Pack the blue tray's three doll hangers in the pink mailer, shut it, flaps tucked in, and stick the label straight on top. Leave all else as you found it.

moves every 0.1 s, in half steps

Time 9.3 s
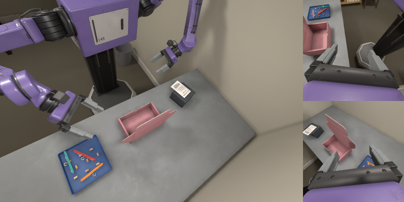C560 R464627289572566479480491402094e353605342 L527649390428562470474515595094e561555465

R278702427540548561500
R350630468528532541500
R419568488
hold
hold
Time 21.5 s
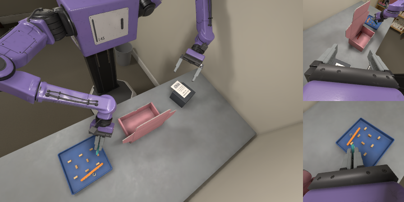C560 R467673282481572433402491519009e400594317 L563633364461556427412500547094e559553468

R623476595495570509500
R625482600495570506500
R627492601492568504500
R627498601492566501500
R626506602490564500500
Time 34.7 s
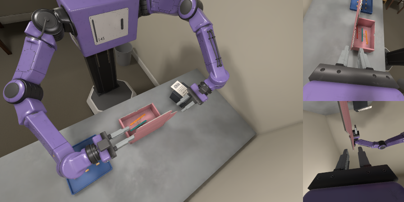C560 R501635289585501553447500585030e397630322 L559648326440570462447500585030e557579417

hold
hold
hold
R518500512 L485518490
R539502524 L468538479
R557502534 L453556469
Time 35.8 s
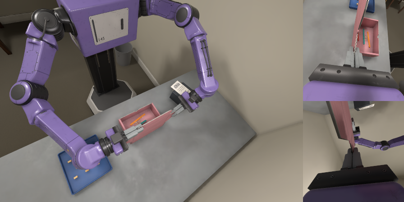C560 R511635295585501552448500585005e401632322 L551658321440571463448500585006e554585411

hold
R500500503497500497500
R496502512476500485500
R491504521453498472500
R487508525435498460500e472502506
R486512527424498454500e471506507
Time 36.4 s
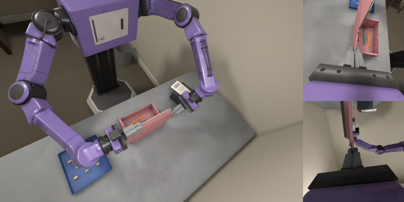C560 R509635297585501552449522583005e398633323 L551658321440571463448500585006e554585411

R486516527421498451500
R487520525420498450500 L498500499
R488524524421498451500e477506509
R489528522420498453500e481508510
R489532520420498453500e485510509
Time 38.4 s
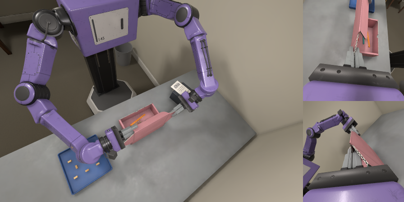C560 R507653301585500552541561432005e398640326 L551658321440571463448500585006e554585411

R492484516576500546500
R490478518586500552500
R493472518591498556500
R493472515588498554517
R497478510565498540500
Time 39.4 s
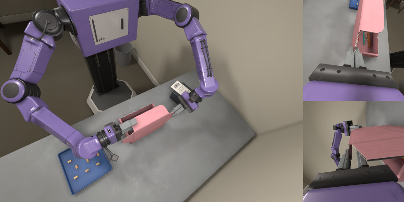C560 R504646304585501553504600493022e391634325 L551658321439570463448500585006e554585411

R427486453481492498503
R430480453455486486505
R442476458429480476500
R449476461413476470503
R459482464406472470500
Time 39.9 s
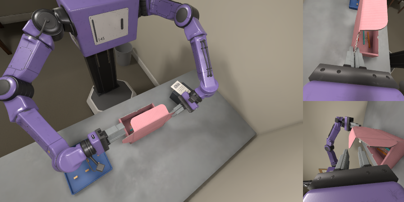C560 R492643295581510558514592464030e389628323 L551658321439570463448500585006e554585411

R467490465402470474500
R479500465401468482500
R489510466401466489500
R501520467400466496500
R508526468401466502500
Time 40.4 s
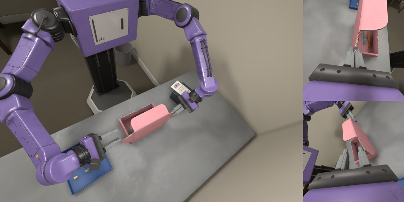C560 R487643289571540558537549421030e393621320 L551658321439570463448500585006e554585411

R515532466400468506500
R517532467404470507500
R513522475428478506500
hold
hold
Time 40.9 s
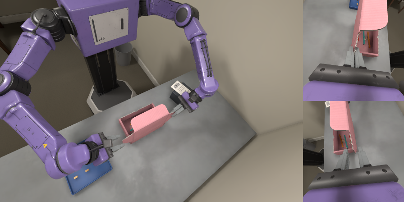C560 R490648283561569539551504414030e395616319 L551658321439570463448500585006e554585411

R500500497494498501500
R501500498
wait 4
R499500502
R499502502
hold
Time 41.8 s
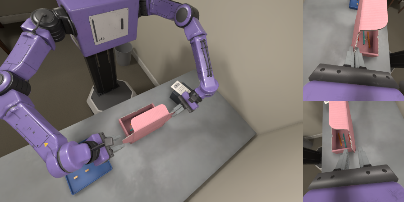C560 R490649283560571537553500415030e395615318 L551658321439571463448500585006e554585411

hold
hold
R516518508
R532538518500502500500
R547554525
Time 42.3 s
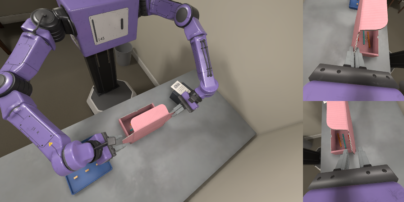C560 R493652284560571537552500415030e396616318 L551658321439571463448500585006e554585411

R548558526
R538542520
R521524512500502500470
hold
R502502501
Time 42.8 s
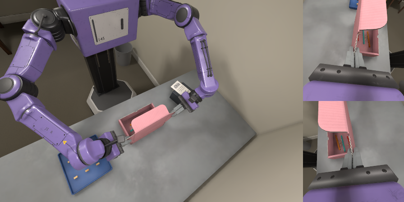C560 R498659287560571536551500414006e399620319 L551658321440571463448500585006e554585411

hold
hold
Le491496495
Le486494491
R500502500500504500500 L498500499500496500500
R499502504500522500500 L498500499500480500500
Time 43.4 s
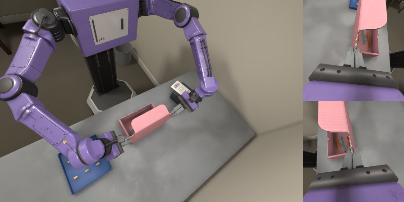C560 R498659287560571536551500414006e398620319 L551658321440570463447500585006e553584410

R497502510500542500500e441514516 L497500497500460500500
R496502515500558500500e425514522 L493500502500444500500
R495502516500566500500 L488500506500434500500
R498502519500568500500 L485500509501430498500
R499502520500570500500 L485502509501430498500e478428534
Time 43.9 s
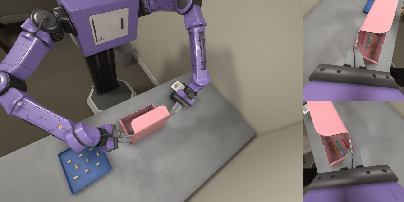C560 R497659289569571512518500402006e385621322 L550658321456570444422500562006e551571416

R504502521500570500500 L485502509501430498500
R504502521500568500500 L484502507503430500500
R506504521502568501500 L482502506502430501500
R508504522502568501500 L481504505502430501500
R510504519499568502500 L481504505503432500500
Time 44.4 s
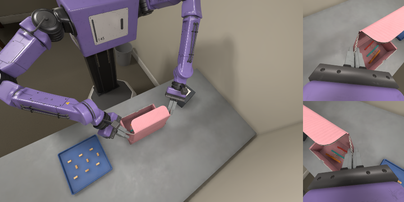C560 R497659292567571479470500405006e379620325 L547658322487570430402500518006e552564423

R512504517499570502500e534520489 L483502505503432500500
R513502516499570502500e551524485 L484500500500430500500
R514502514500570500500e564524482 L485498496499430502500
R516502513500570500500e579518479 L484498492497430500500
R516502513498568499500e586516480 L484498492497430500500
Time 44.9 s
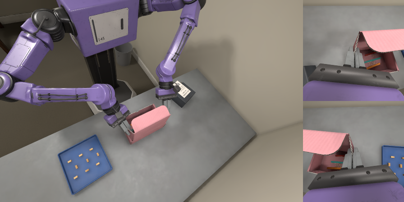C560 R499659296550571450430499429006e388623322 L544659323520571433404500472006e558571424

R511504514494562495500 L483500496493436496500
R506506518486552489500 L482504503484446492500
R498512524474538481500 L480508515471462484500e460510454
R492518529463522475500 L478514524458478479500e464516458
R486522533454512471500 L479518529450490472500e457520455
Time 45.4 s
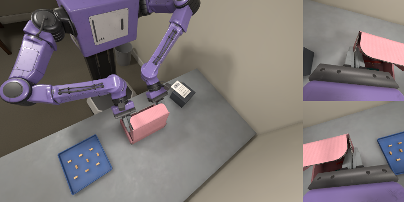C560 R500660299536560428410501456006e398626321 L541660324547561436419500441006e549572413

R482526535450504470500 L478524531446496471500e443524446
R481530533450502470500 L477526528444500470500
R480532530448500468500 L479528526444500470500
R483536530448500468500 L480532525446502469500e420572430
R486538527446498469500 L484534523446502469500e427594435
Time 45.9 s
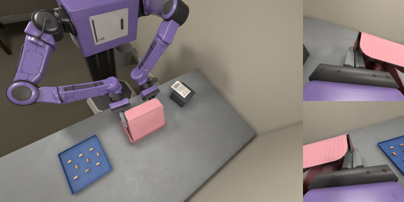C560 R496665305543524413410505457006e396634324 L537665330557524421420495441006e536579401

R487540525446498469500 L485538521446500469500e435612444
R489540522449498471500 L486538520449500471500e439618455
R493530518464498478500 L489528514462500480500e452590471
R496518512 L491516508e473552486
hold
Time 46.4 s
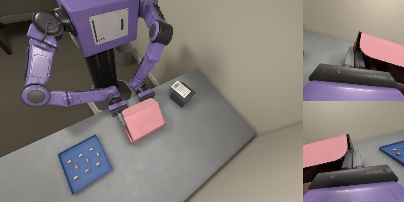C560 R494672308545490411411508454006e399643328 L535671333558489419418491443006e525598393

R499504504496500499500
hold
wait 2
L500500500501500498524
hold
hold
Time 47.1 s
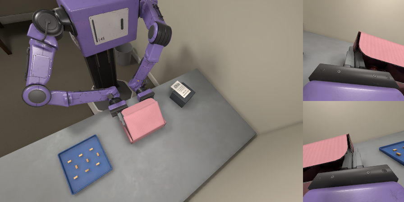C560 R494672309545488411411508454006e399643328 L535672333557488419418492443006e525599393

hold
hold
hold
L496500505
L482504532e500502500
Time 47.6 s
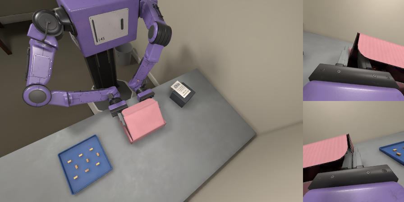C560 R494672309545488411411507454006e399643328 L535672333557488419418492443030e525599393

L461508564e498510499
L446512588e490516497
L441506594500500500504e481514495
L446470572503504500500e503482503
R500500500501500498500 L456428544508510499505e540444517
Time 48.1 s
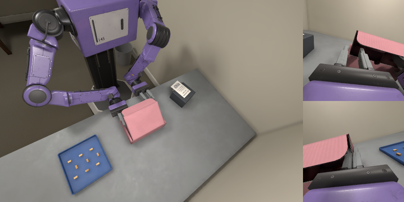C560 R494672309545488411411507454006e399643328 L525672348557489418418493444034e523600393

L467390509511514499500e570410534
L474378481514514499509e593404550
L476394447516512500500e601432557
L480422414517510501510e592472552
L482456380519506505500
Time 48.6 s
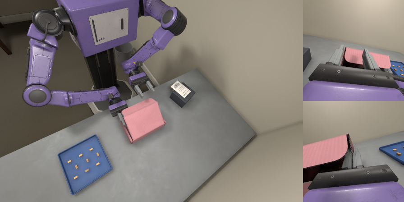C560 R494672309545488411411507454006e399643328 L520654346551497414414497449058e540586401

L486484362518502507500
L490512379516500505500
L494530412512500504500
L498528452
R500500500500500500524 L501518477
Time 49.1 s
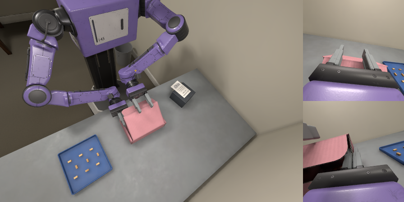C560 R494672309545488411411508454006e399643328 L517654323550508414414500450058e545595402

L502508491
hold
L501504498502500501503
R496500505 L501502498502500501503
R482504529e486512511
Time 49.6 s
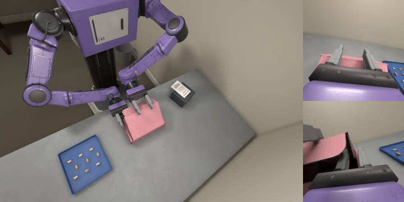C560 R494672309545488411411507454030e399643328 L517654322550509414413500450061e545596402

R462508556500498500496 L501502498
R444508560503488505500
R432502542507476511491
R425494506512458517500
R426488471518444522504 L499504502
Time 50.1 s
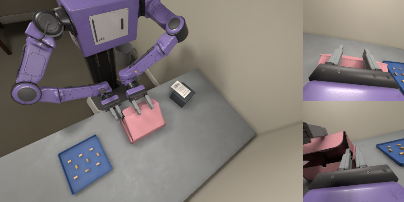C560 R484673317555493416417505445017e387639329 L518655322550509414413500450061e545596402

R450480441528440520500 L495518509
R482472421540444517507 L490534518
R520464406552450512500 L487548523
R548456394559456510508 L487556525
R565452395562458509500 L488562521
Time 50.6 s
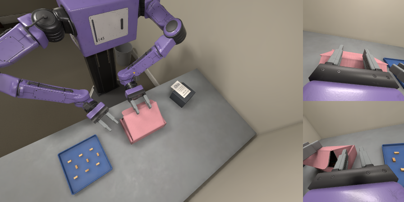C560 R482668302580518443441514421036e366615332 L516660325550509414413500450061e543598400

R574452403562456509513 L490562518
R580460431558452511500 L494546511
R585472459553446515520 L498524506
R590490494545438521500 L501494498
R593506519538430529519 L505468491
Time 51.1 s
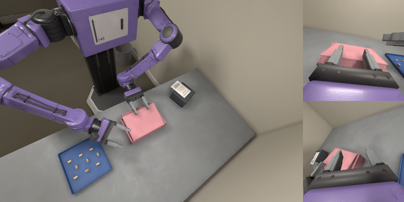C560 R498662290590540484466541415069e376606324 L514668327550509414413500450061e541603399

R594524543535422533500 L510450485
R593534560532420537506 L514444480
R588540566526432531500 L515444476
R577542560517450524500 L516444474
R554532544510470513500 L515448476
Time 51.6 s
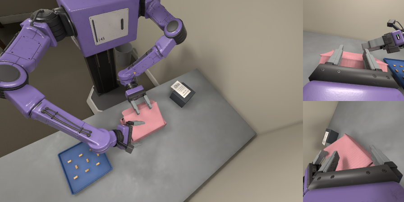C560 R514668298577556532495554416094e407601316 L516659324550509414413500450061e544597401

L507452485
L483468515511500506500
L454486547524500515500
L427516564539500522500
L417538564544500525500
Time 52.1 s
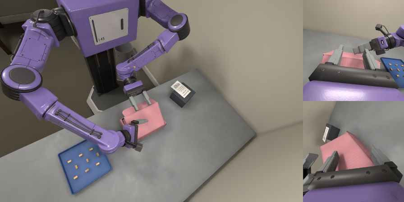C560 R519671303571558541501557418094e413603316 L512653327549521415413500450061e547593404

L435540545535500521500
L460528524
hold
L495504503
hold
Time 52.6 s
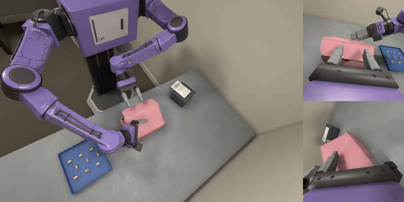C560 R519671303571558541501557418094e413603316 L504658332546537420413500450061e546595403

hold
R499506507502502501500 L499520507500502500500
R498512512 L501538511
R498514512 L502544510
L504536501
